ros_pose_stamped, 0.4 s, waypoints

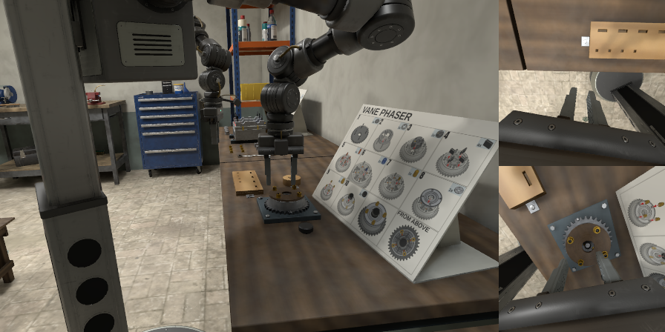R 343 -178 91, 0 0 -100, 79 -62 0, 52. L 380 222 132, 0 0 -100, -66 -75 0, 20. Base. Camera -165 -767 352, 55 79 -27, 81 -58 -3
right_pose: {position: {x: 0.3432, y: -0.1783, z: 0.0907}, orientation: {x: 0.899, y: 0.439, z: 0.000, w: 0.001}}
right_gripper: {position: 0.0520}
left_pose: {position: {x: 0.3800, y: 0.2222, z: 0.1324}, orientation: {x: 0.936, y: -0.352, z: -0.001, w: 0.001}}
left_gripper: {position: 0.0200}
base: {forward: 0.0000, left: 0.0000, turn_left: 0.000}

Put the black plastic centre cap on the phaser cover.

right_pose: {position: {x: 0.3208, y: -0.2781, z: 0.0818}, orientation: {x: 0.898, y: 0.439, z: -0.001, w: 0.000}}
left_pose: {position: {x: 0.3799, y: 0.2210, z: 0.1330}, orientation: {x: 0.936, y: -0.352, z: -0.001, w: 0.000}}
base: {forward: 0.0001, left: 0.0000, turn_left: 0.000}
